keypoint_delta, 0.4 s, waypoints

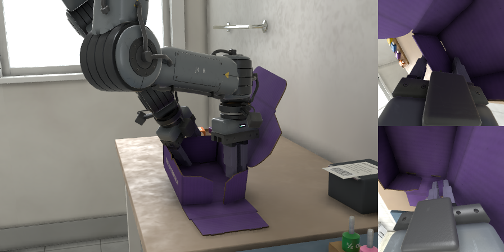R 94 316 969, 0 100 0, 85 0 52, 14. L -2 316 1154, 38 79 48, -48 61 -63, 63. Base. Camera 1182, -1 21 98, 100 3 0

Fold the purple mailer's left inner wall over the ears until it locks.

R498500499496501497504501502 L490527486485489535498490508 B500500500
